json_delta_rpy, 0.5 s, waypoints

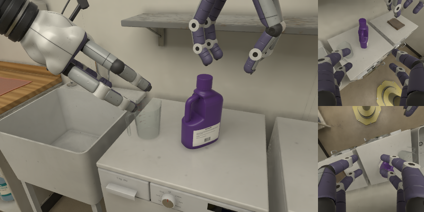R 706 -35 429, -2 0 -100, 16 99 0, 78, tips 29 -57 235, 29 46 235, -29 46 235, -29 -46 235. L 576 205 363, 61 -40 -68, -52 -86 5, 144, tips 29 85 235, 29 -85 235, -29 -85 235, -29 84 235. Camera 151 -147 597, 76 43 -49, 48 -88 -2

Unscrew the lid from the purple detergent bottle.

{"right": {"position": {"x": 55.7, "y": 43.6, "z": -26.4}, "rotation": {"roll": 0.0, "pitch": -1.3, "yaw": -6.2}, "grip": 0.28, "thumb": {"thumb_x": 0.0, "thumb_y": 11.0, "thumb_z": 0.1}, "index": {"index_x": 0.0, "index_y": -4.9, "index_z": -0.1}, "middle": {"middle_x": 0.0, "middle_y": -4.9, "middle_z": -0.1}, "ring": {"ring_x": 0.0, "ring_y": 4.9, "ring_z": -0.1}}, "left": {"position": {"x": 89.3, "y": -25.3, "z": -51.3}, "rotation": {"roll": -7.1, "pitch": -18.0, "yaw": -4.4}, "thumb": {"thumb_x": 0.0, "thumb_y": 0.1, "thumb_z": 0.0}, "index": {"index_x": 0.0, "index_y": -0.5, "index_z": 0.0}, "middle": {"middle_x": 0.0, "middle_y": -0.5, "middle_z": -0.1}, "ring": {"ring_x": 0.0, "ring_y": 0.6, "ring_z": -0.1}}}
